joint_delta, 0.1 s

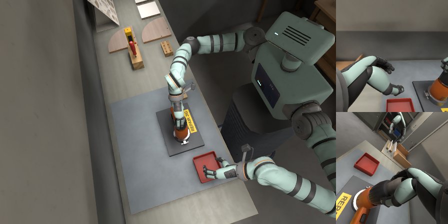R joints 89 37 -54 84 117 -83 13, 530 27 1052, -1 0 -100, 25 97 0, 44, tips 13 11 105, 17 68 105, 3 67 106. L joints 16 98 3 130 -117 49 -101, 471 265 1090, 24 -66 -71, -94 -34 0, 46, tips 13 -10 104, 18 -69 105, 4 -69 105. Torso joints 227. Base. Camera 617 421 1894, -4 -47 -88, -96 26 -9

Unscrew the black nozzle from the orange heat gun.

R514428536341692337224485t500523495i500485498m500490498 L494500505500501500499499t500500500i500499500m500501500 B500500500
